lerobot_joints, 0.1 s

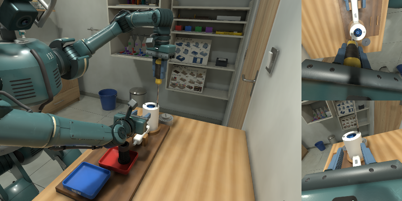R joints 98 14 -125 92 -120 -28 32, 439 158 155, -1 98 -17, 100 1 -1, 46. L joints 135 44 -121 91 121 -93 108, 467 260 294, -1 -1 -100, -94 35 0, 29. Torso joints 364. Base. Camera 691 -402 508, -32 84 -43, 93 37 3
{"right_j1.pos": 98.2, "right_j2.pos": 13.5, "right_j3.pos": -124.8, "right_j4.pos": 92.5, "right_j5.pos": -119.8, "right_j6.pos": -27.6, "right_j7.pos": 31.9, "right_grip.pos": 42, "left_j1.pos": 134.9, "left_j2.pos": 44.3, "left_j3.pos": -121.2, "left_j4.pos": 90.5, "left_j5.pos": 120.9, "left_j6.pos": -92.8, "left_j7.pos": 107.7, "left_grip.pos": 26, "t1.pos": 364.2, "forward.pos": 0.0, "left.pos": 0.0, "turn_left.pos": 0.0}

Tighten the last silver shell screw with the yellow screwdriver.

{"right_j1.pos": 98.1, "right_j2.pos": 13.5, "right_j3.pos": -124.8, "right_j4.pos": 92.4, "right_j5.pos": -119.8, "right_j6.pos": -27.6, "right_j7.pos": 31.9, "right_grip.pos": 42, "left_j1.pos": 133.8, "left_j2.pos": 44.7, "left_j3.pos": -120.6, "left_j4.pos": 91.2, "left_j5.pos": 120.1, "left_j6.pos": -92.5, "left_j7.pos": 95.7, "left_grip.pos": 17, "t1.pos": 364.8, "forward.pos": -0.1, "left.pos": -0.1, "turn_left.pos": 0.0}
